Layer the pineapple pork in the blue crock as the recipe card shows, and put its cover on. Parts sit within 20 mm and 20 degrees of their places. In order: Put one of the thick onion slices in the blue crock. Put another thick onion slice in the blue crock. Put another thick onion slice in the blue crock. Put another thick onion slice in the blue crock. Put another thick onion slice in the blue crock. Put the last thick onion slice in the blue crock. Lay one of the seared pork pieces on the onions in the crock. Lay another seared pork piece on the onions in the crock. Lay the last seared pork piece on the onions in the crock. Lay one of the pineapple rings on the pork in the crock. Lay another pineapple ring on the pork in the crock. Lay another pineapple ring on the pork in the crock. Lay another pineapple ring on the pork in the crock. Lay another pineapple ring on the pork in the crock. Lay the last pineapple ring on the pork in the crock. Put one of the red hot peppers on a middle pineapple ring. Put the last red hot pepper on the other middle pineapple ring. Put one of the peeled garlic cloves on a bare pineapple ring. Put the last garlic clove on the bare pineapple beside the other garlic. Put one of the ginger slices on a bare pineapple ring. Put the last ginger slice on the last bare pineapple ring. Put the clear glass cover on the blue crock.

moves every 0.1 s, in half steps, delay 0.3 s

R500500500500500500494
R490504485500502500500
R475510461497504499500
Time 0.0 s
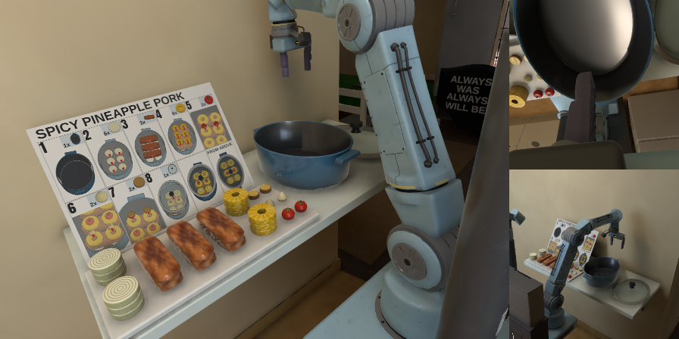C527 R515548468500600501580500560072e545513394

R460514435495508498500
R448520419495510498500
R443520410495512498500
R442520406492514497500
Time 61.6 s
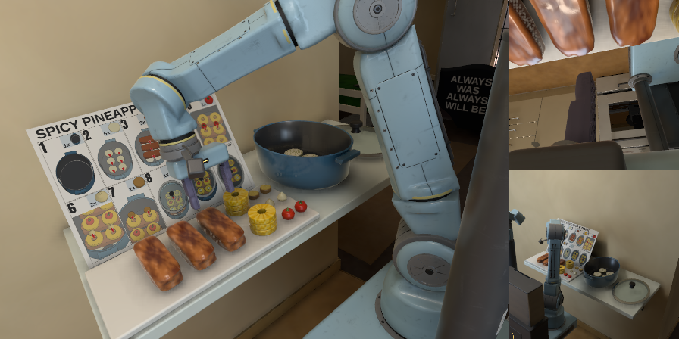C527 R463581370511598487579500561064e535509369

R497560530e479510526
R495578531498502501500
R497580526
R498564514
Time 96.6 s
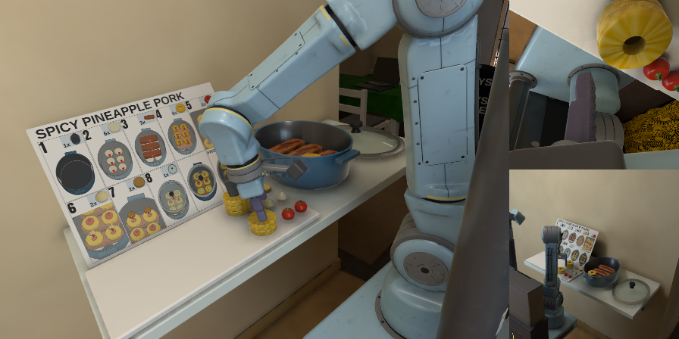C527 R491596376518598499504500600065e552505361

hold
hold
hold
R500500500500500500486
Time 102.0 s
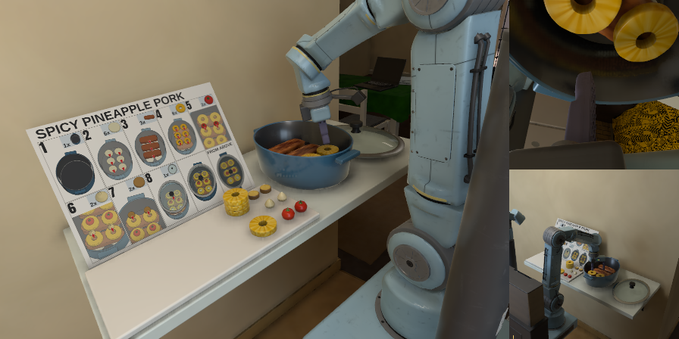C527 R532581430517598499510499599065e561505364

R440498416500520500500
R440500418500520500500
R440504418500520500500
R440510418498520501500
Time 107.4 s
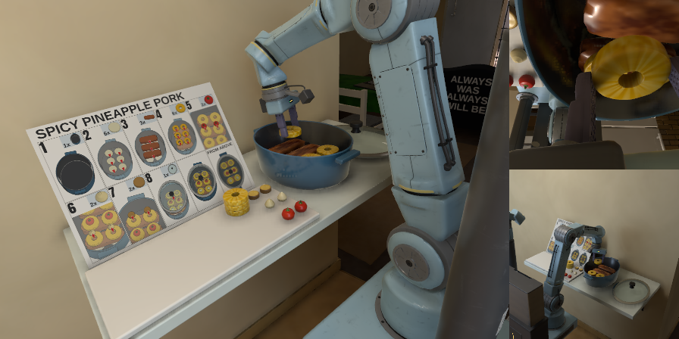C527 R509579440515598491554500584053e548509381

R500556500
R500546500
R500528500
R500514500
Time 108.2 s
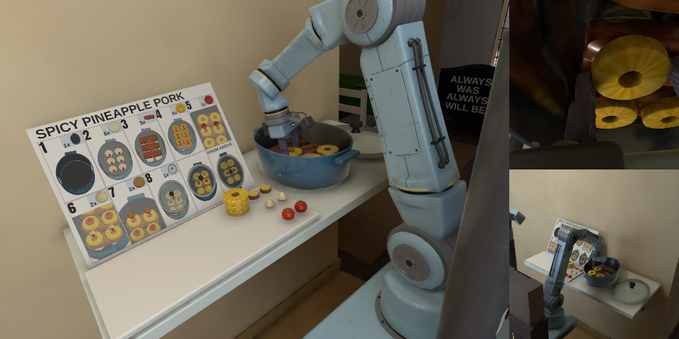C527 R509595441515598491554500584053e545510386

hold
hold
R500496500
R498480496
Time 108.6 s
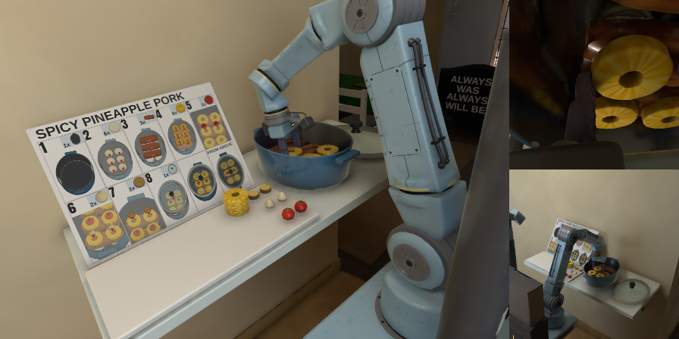C527 R509595441515598491554500584066e545510386

R496458491500498500500
R487440477499492503500
R476436463500486504500
R463454442502482504500
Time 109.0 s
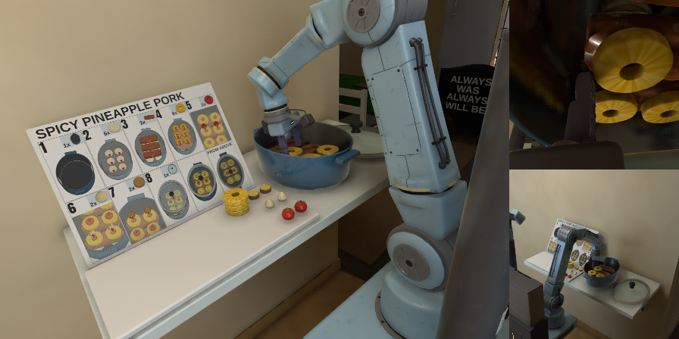C527 R509592440515598491554500584066e546510385

R455476424502478504500
R451496417500476504500
R449504418500476504500
R449506416502478504500
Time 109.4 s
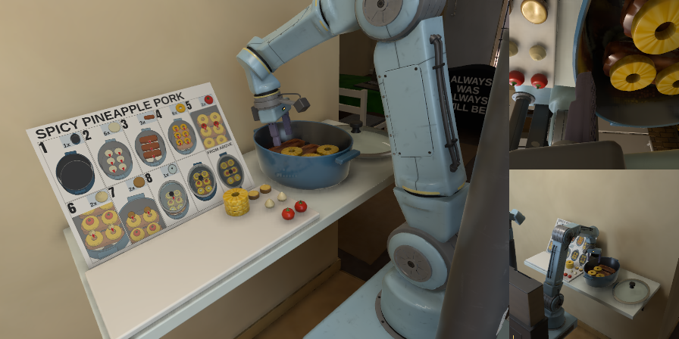C527 R503581430513599493544500590066e549508377

R449506418502478504500
R449508418500478504500
R450508420500480504500
R459504433502486504500
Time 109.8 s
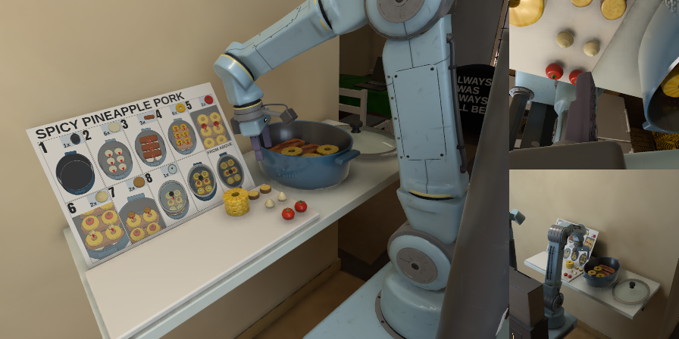C527 R491581412511599497527500596066e550506371

R469504449501490502500
R484502472
hold
R500500500
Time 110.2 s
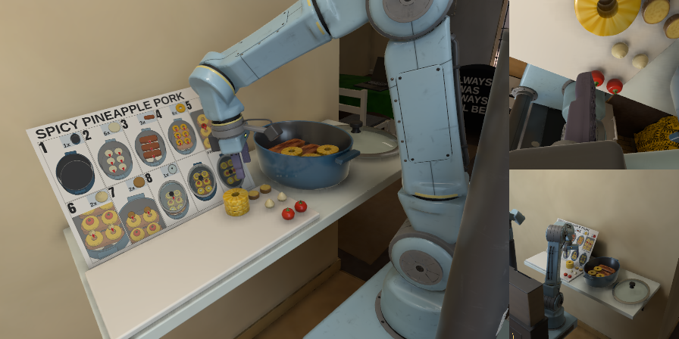C527 R481583397509600499514500599066e548506368

hold
R498504501
R490524503
R482546504
R479558503
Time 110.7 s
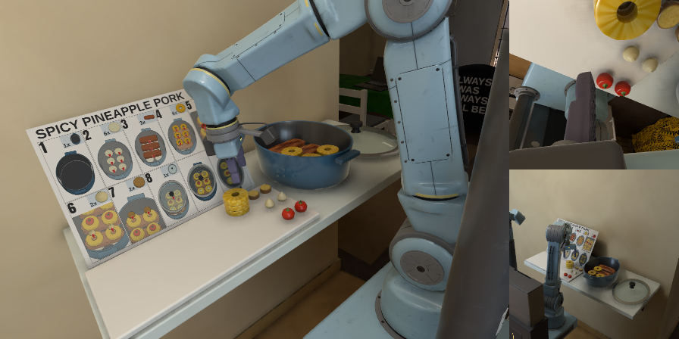C527 R479583394509600499513500599066e547506368

R483558502
R490546503
R498530501
R502514499
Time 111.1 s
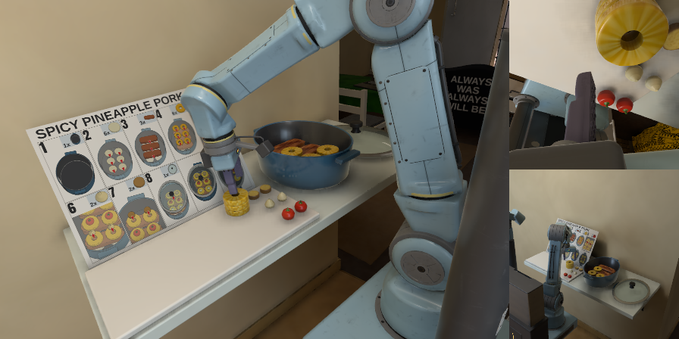C527 R476591395509600499513500599066e542508371

hold
hold
hold
R500500500500500500485
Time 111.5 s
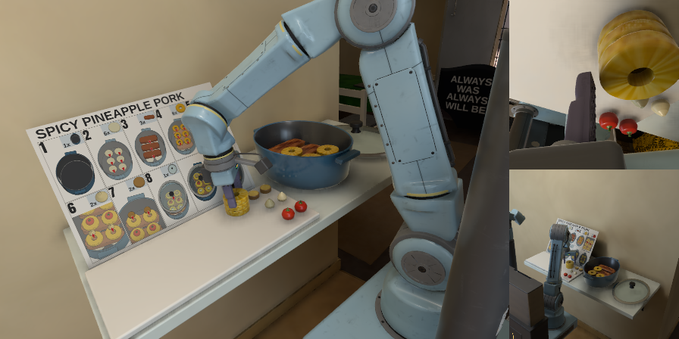C527 R475599395509600499513500599066e539509374

hold
hold
hold
hold
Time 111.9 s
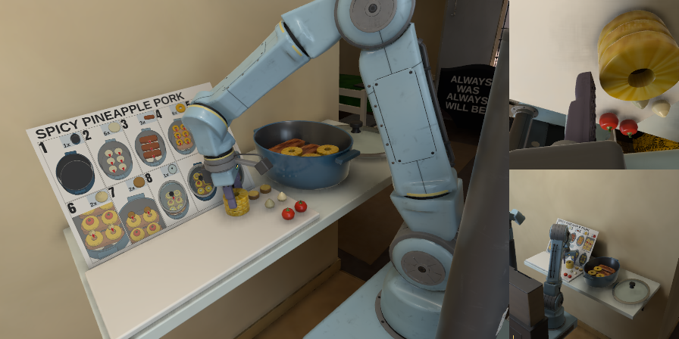C527 R475599395509600499513500599059e539509374

hold
R501490502
R503470505500500500496
R516454519
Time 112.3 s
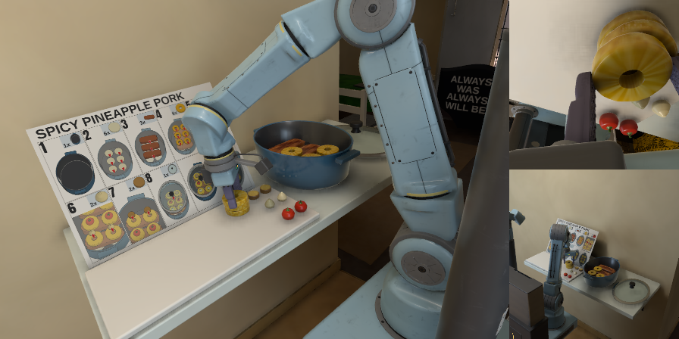C527 R475599395509600499513500599054e539509374

R536448543
R554448561
R562452570
R565460575500500500500
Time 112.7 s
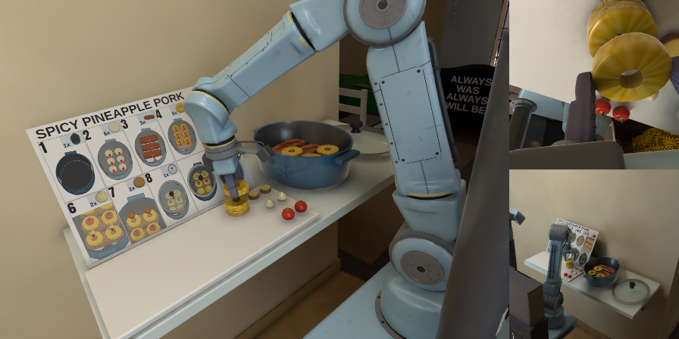C527 R478592398509600499513500599054e542508372

R566468577
R566478577
R569488578
R569494580500500500500
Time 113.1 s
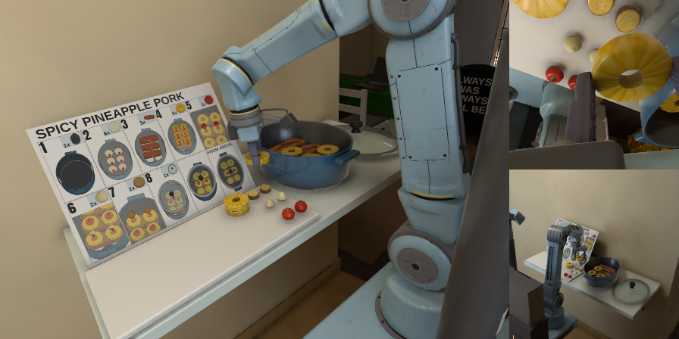C527 R492582413509600499513500599054e550506369

R569498580
R568500582
R568500581
R564500573
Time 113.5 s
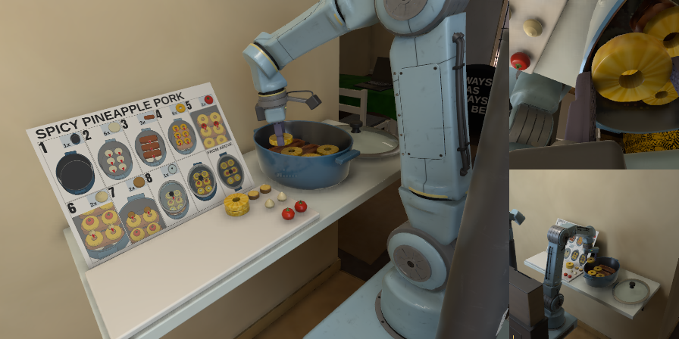C527 R507579430509600499513500599054e554506371

R554500561
R534500539
R515500517
hold
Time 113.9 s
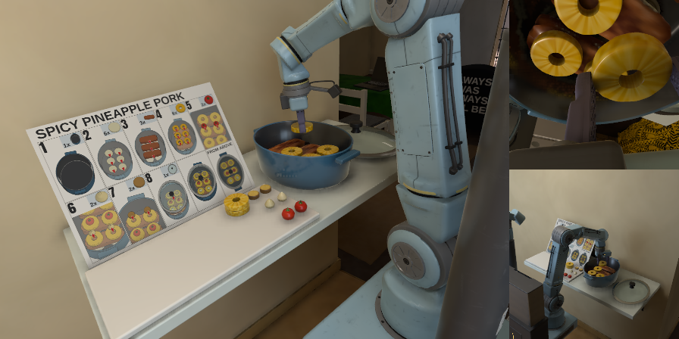C527 R522579446509600498513500599054e554507377

hold
hold
R500526500
R500552500
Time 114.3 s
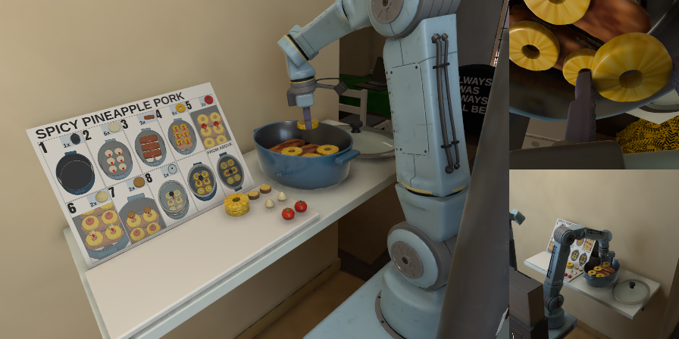C527 R526579450509600499513500599054e554507379

R501562502
R502556499
R502542499
R500528500
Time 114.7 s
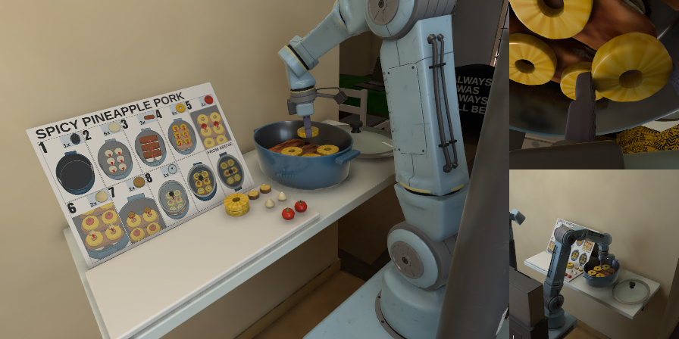C527 R526587450509600499513500599054e553508381

R500514500
hold
hold
hold
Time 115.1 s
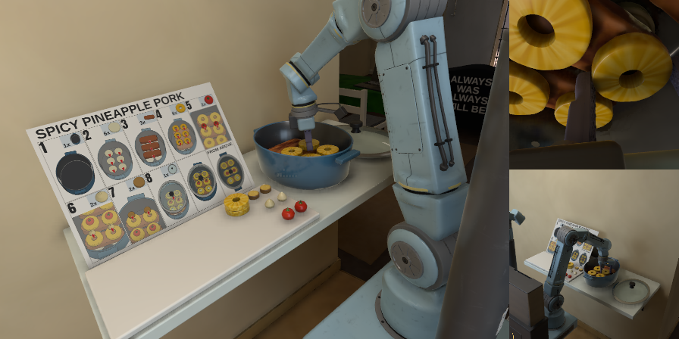C527 R526595450509600499513500599054e552509384

R500500500500500500511
hold
hold
hold
R498488496
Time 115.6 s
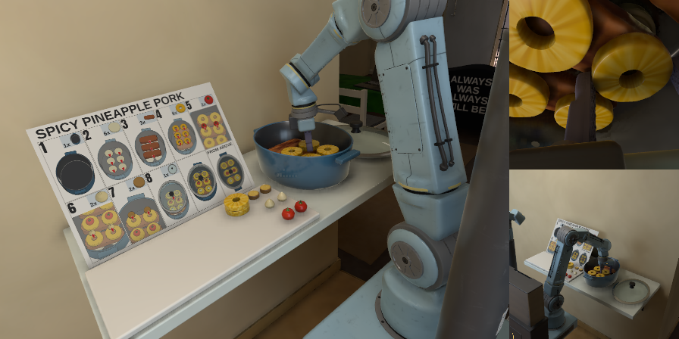C527 R526595450509600499513500599058e552509384

R496464491
R479450475500506500500
R453454449499516498500
R435462429498522496500
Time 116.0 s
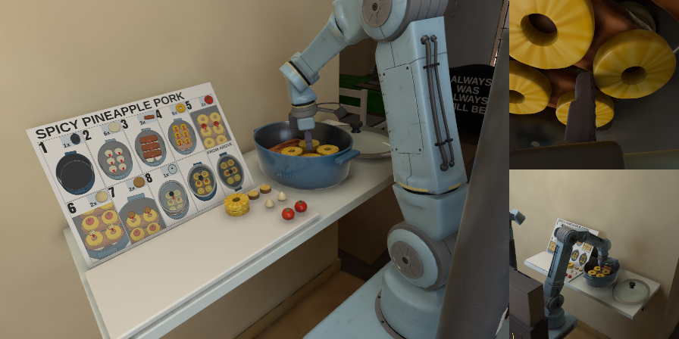C527 R526593449509600499513500599065e552509383

R430470423498526496500
R429474421498528496500
R430476423496530497500
R429476421496532497500
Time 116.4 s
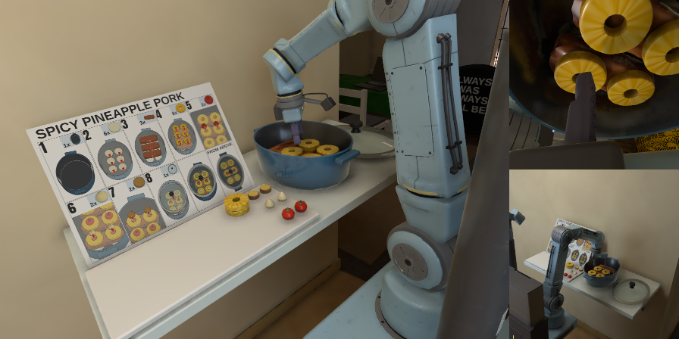C527 R515584438510599497525500597065e553507376

R428480419498532496500
R426490420498530496500
R427502422498530496500
R427516422498530496500
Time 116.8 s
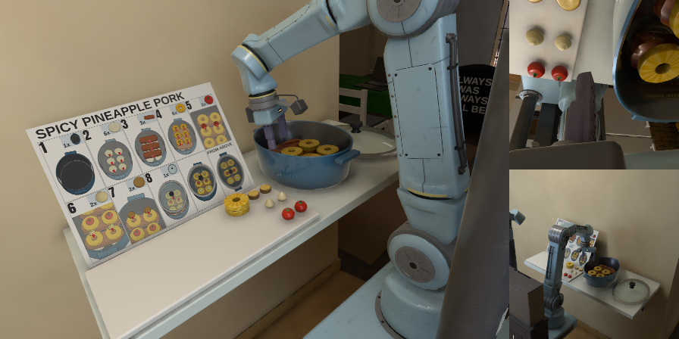C527 R498578421511599493547501588065e551506372

R430528423496526497500
R436534431496522497500
R450532446499518498500e469510515
R467524465500512500500
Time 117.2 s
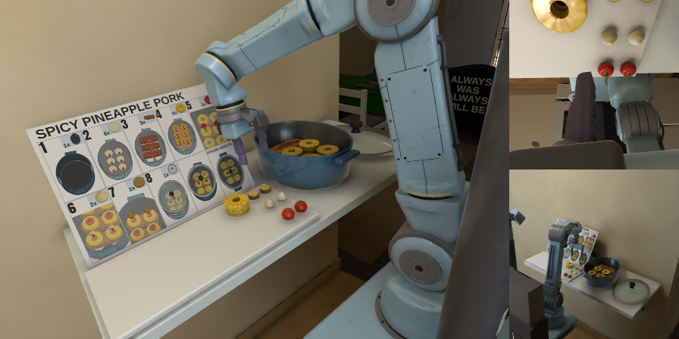C527 R482580404512599490565500576065e546507372

R487510486
R498502496
hold
hold
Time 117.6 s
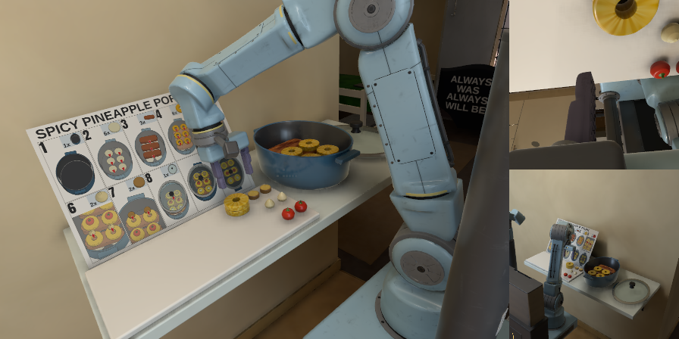C527 R472586394512598487574500568065e539509374

hold
R495524509
R490548516
R489560519
R493558512
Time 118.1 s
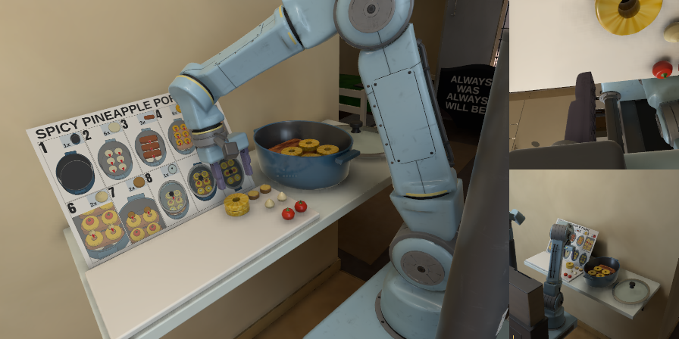C527 R472586394512599487574500568065e539509374

R495548507
R499532503
R502516499
hold
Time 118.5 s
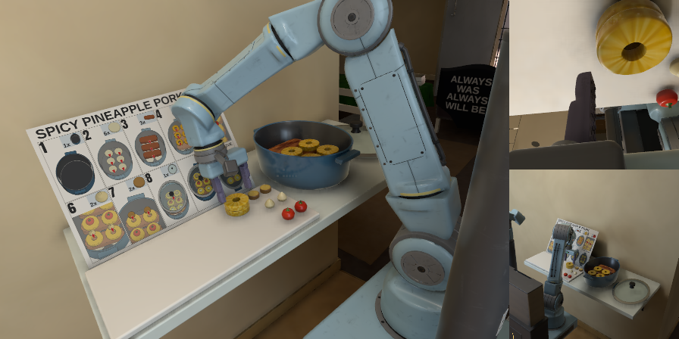C527 R470598397512598487574500568065e533512379

hold
hold
R498500501500500500486
hold
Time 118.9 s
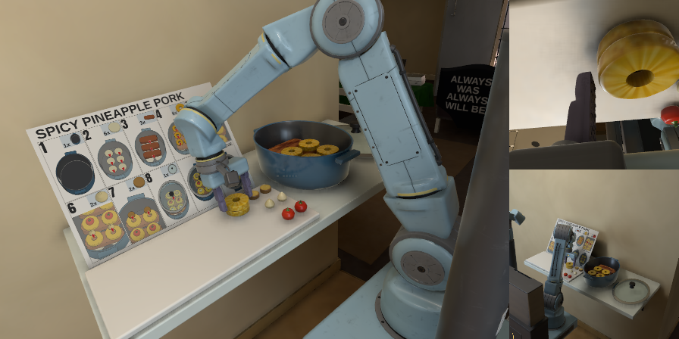C527 R470602398512598487574500568065e531513380

hold
hold
hold
hold
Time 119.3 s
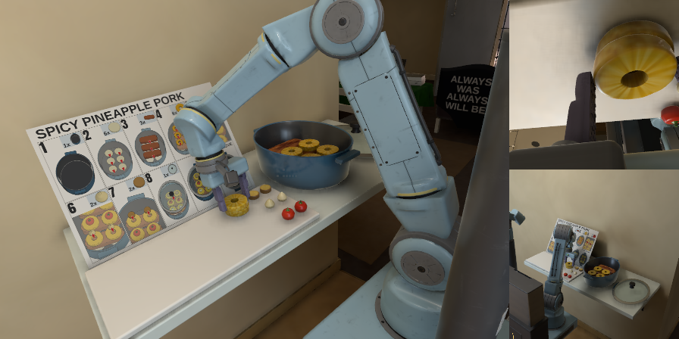C527 R470602398512599487574500568057e531513380

R503496501
R502478504500500500495
R504458509
R515444535
